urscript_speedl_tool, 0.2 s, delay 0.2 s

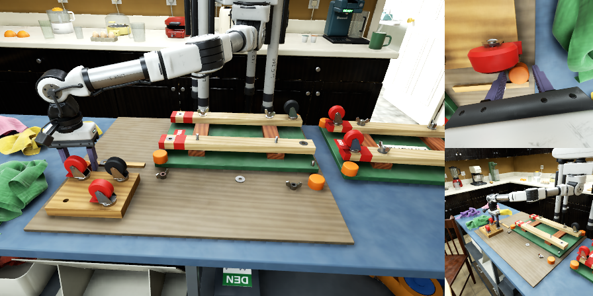R -374 434 583, 0 100 0, -100 0 -9, 55. Base. Camera 1263, 1 54 84, 100 -2 0

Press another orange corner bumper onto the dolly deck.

speedl(in_tool([0.000, 0.000, 0.000, 0.00, 0.00, 0.00]), a=5)
rq_move(221)
set_base([0.000, 0.000, 0.00])
